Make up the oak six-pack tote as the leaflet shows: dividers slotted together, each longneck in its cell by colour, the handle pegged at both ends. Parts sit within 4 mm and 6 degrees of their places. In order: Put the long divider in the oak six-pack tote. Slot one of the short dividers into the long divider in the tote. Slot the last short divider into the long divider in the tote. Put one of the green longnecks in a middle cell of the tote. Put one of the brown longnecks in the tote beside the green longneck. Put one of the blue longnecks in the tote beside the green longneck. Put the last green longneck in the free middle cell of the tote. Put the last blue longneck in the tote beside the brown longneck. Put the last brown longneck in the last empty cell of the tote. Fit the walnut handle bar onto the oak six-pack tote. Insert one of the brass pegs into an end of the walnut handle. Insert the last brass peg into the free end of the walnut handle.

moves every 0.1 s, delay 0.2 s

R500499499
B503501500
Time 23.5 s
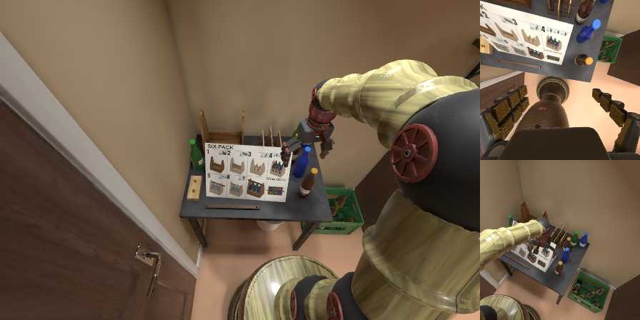C552 R559647366500600500599500517132e548529274

B509505500
R500499500 B517510500
B525514500
B532517500
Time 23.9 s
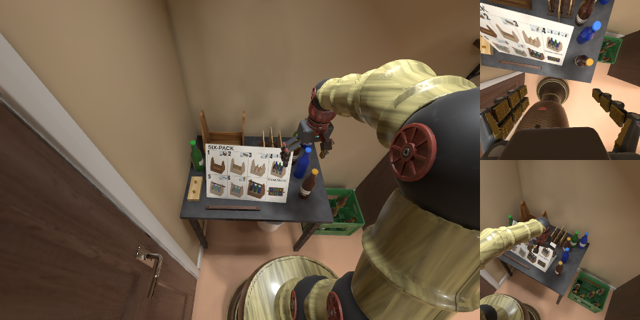C552 R559647367500600501599500517132e547529275

B536519501
B538520501
B537520500
B534519500
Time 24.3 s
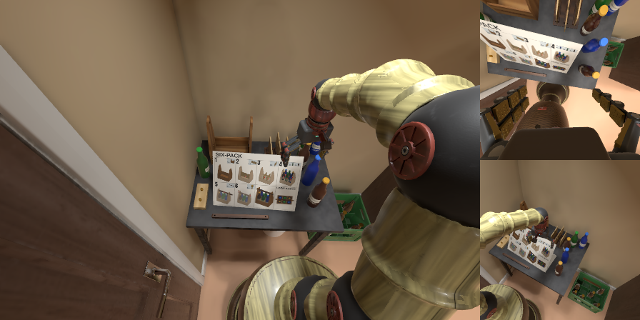C552 R559648367500600500599500517132e549529273

B529516500
B523512500
B514507500
hold
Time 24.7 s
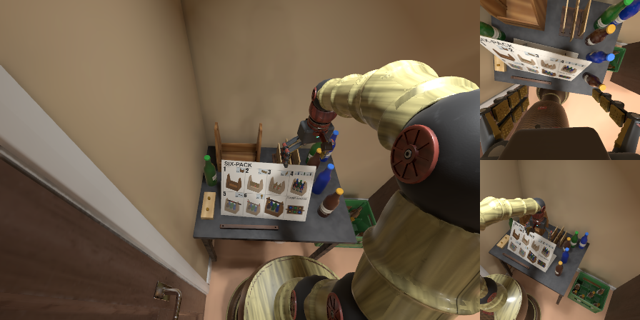C552 R560647365500600500599500517132e549529272

hold
hold
hold
hold
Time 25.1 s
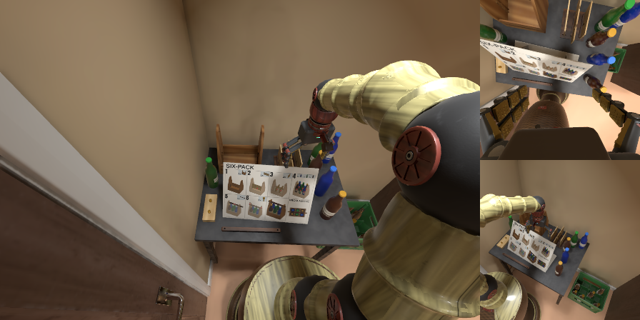C552 R560647365500600500599500517132e548529273

R502506510500501500460
R505513519500502500460
R508522530500502500460
R509527538500503500500
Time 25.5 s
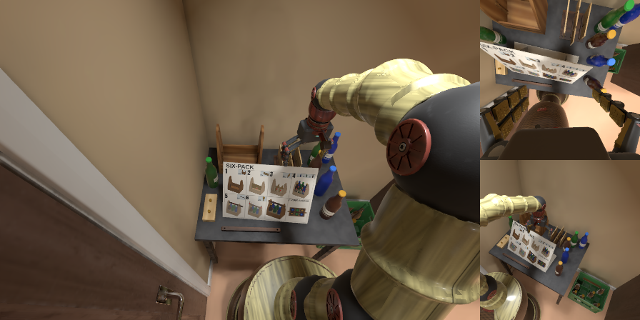C552 R560649369500600500599500516132e548529276

R509531542501504500500
R509531542501504500460
R509531541501504500460
R509531541502504499460
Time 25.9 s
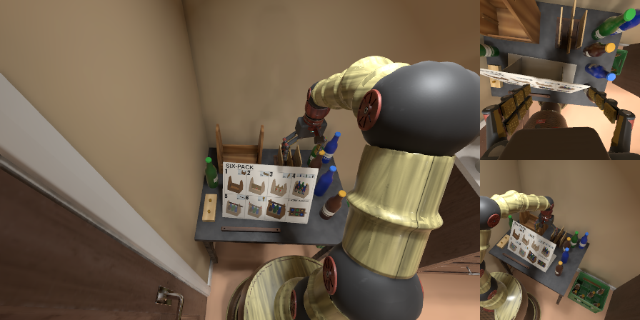C552 R564662385500600499599500511117e551536295

R509532540502504499460
R508533539502504500460
R508535539502504500460
R508536538501504500460
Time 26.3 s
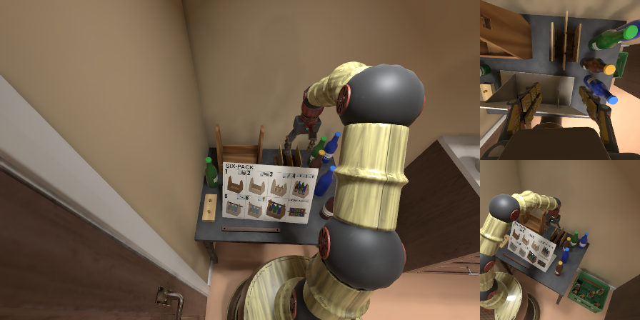C552 R568676403500600499600500505081e554547315

R508537536501503500460
R508538533502503499468
R506538524502502499500
R503535514502501500500
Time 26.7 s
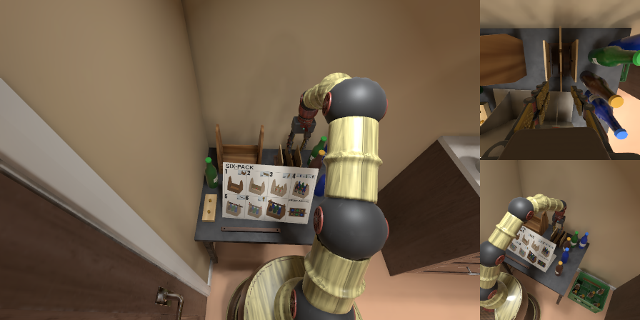C552 R571693419500600498600500499044e558563332

R501525505502501500500
R500514500
R499505499
R499502499
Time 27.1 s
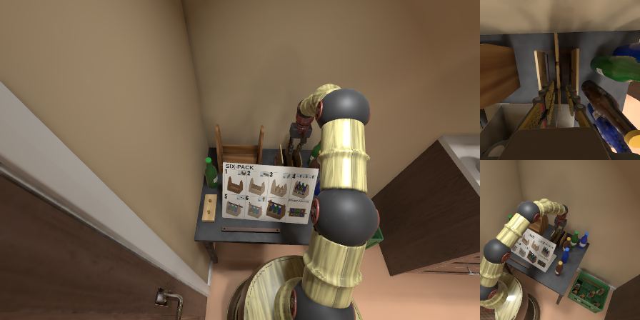C552 R573707425500600499600500497026e559575341

hold
hold
hold
hold
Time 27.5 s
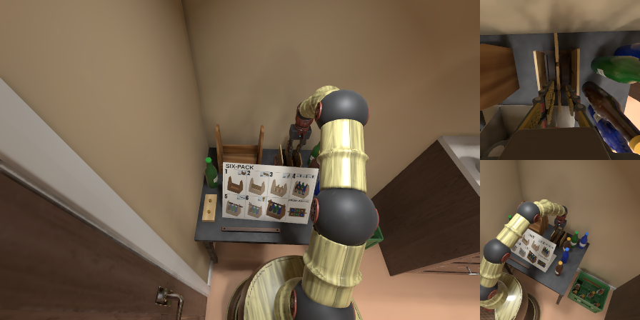C552 R573709425500600500600500497026e559576342

hold
R499499498
R499502504
R498506513
R497512518
R497517517
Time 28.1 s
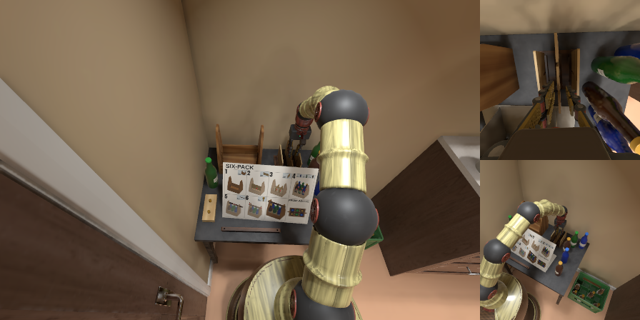C552 R573709426500600500600500497026e559576343

R498518510500500500485
R499516503
R499510499
hold
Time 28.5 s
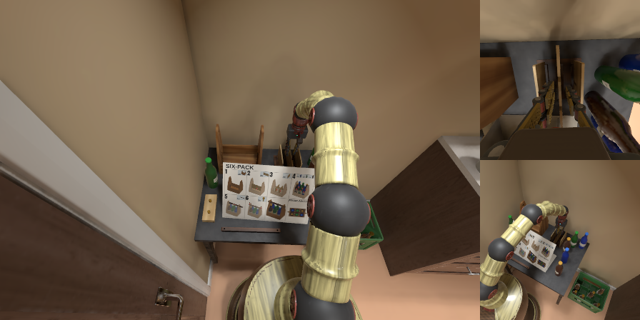C552 R572717432500600499600500497026e559585348

hold
hold
R500499499501500500489
hold
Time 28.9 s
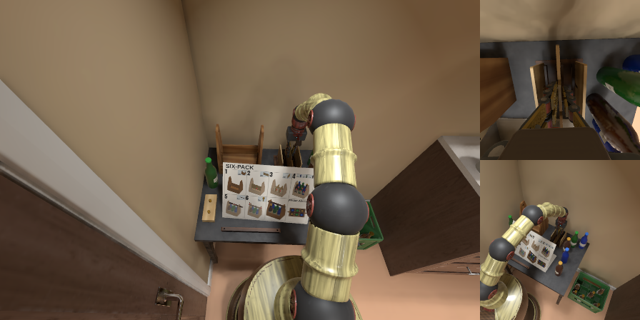C552 R572719433500600500600500497011e559587349

hold
hold
hold
hold
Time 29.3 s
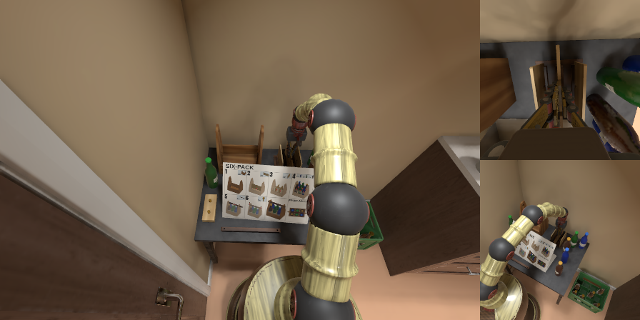C552 R572720433500600500600500497006e560587349

hold
hold
hold
hold
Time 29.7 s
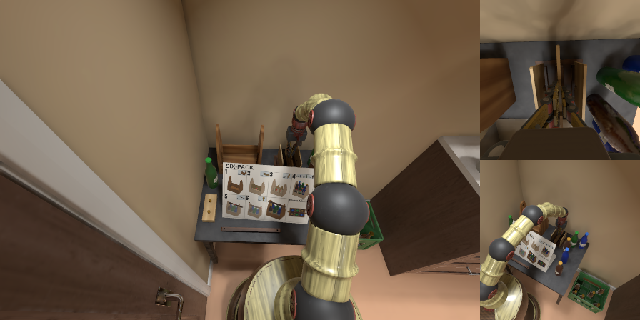C552 R572720433500600500600500497005e560587349

R498496498
hold
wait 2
R499486498
R499473499
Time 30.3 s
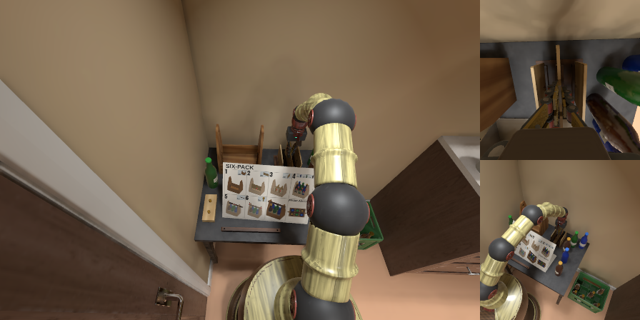C552 R572719433500600500600500497005e559587348

R498458499500499500500
R495450498499498500500
R491445500499497500500
R487446501499496500500
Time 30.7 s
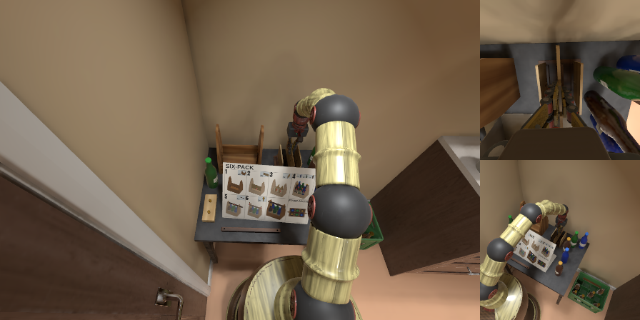C552 R572710432500600500600500498005e559581345

R483448501500495500500
R480449501500494500500
R477448501500493500500
R476449501499492500500
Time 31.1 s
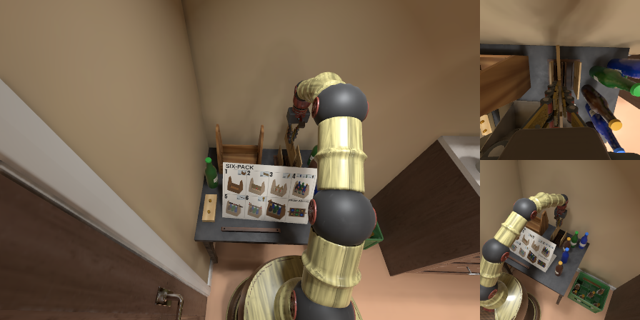C552 R567688433500600500600500504005e555570339

R476450501499492500500
R476451501500492500500
R475450501500492500500
R473451501500492500500
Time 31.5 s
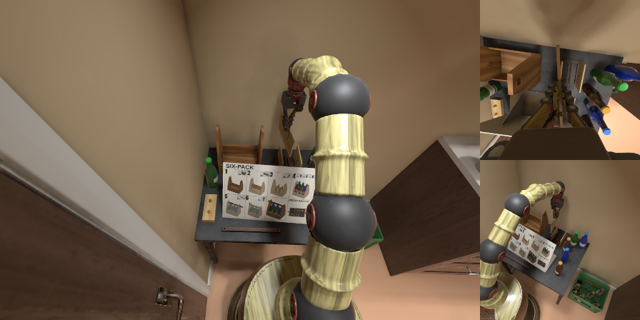C552 R557666434500600500599500515005e550562334

R468457501500493500500
R462464500500495501500
R455474499500496501500
R450483499500495500500
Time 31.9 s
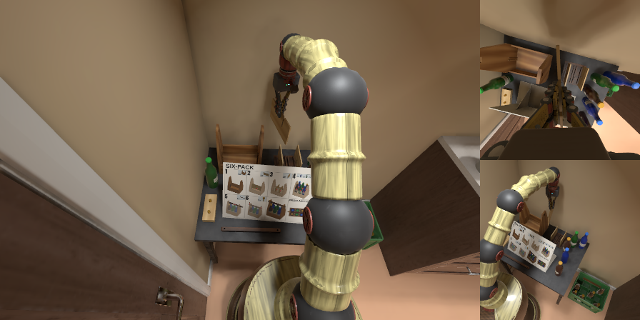C552 R545646435501600500597499526005e545557331

R449498499499492500500
R450510500500489501500
R454523501500486501500
R459529501500484501500
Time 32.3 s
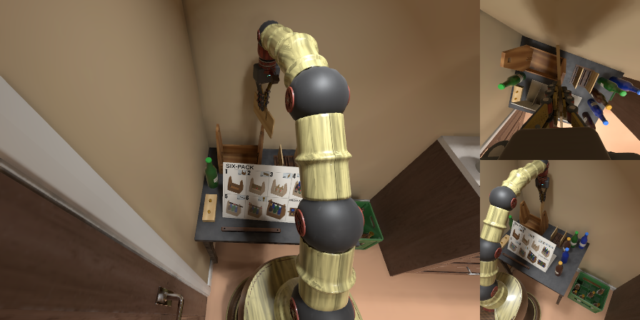C552 R525640435501600500594499534005e536557331

R466536500500483501500
R473540500501482501500
R481544499501482501500
R489546499500482501500
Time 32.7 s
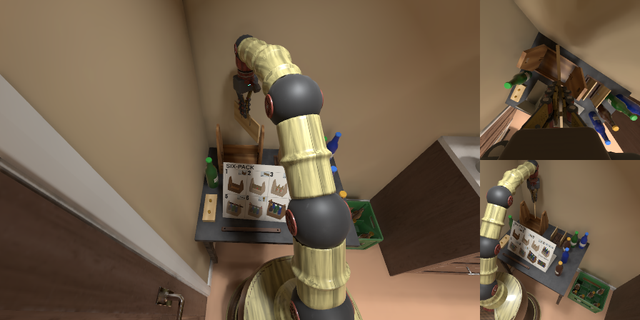C552 R505655436500600499582500558005e527565336

R496549499500481501500
R500550499500482501500
R502544499501484500500
R503536498501487500500
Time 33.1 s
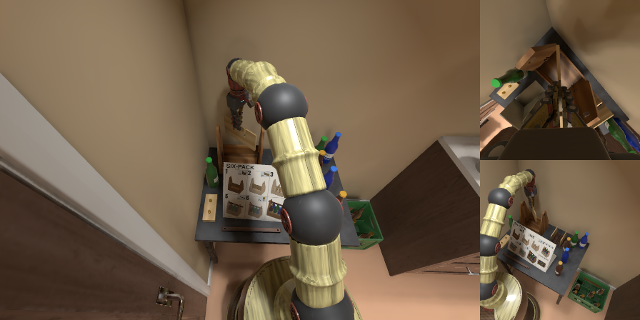C552 R500673436500600499565501576005e524570339

R502523498501491500500
R502514498500494500500
R501506499
R501502499500499501500
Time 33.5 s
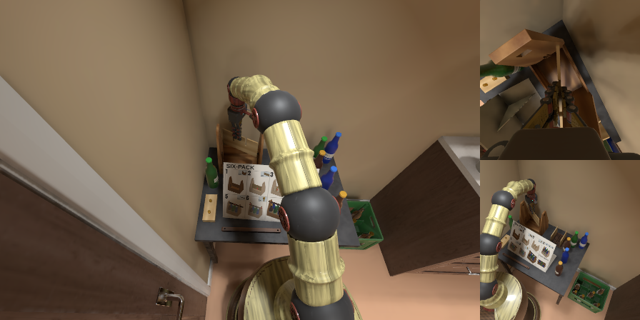C552 R500690436500600500549500587005e523577342

hold
R502498499
hold
hold
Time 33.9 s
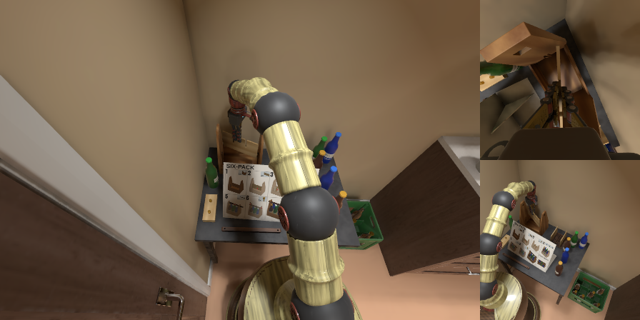C552 R500692436500600499547501589005e523578343

hold
hold
R502498499
R503498499
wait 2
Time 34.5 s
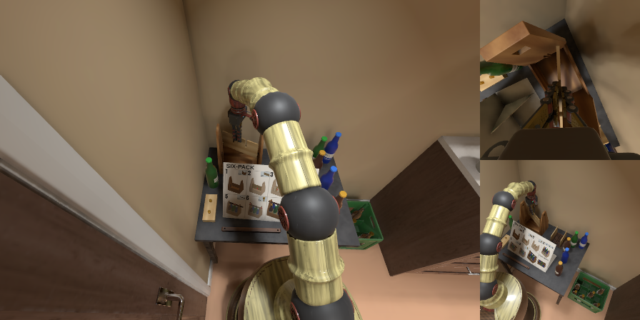C552 R500692436500600499547501588005e524578343

hold
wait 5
R502498498500496500500
R502500497501489500500
R501501497501484500500
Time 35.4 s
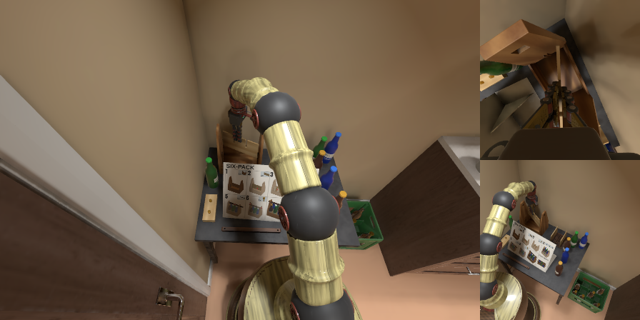C552 R500692436500600499547501588005e524578343

R501501497500483500500
R501502497500483500500
R502503497500483500500
R502502497501485500500
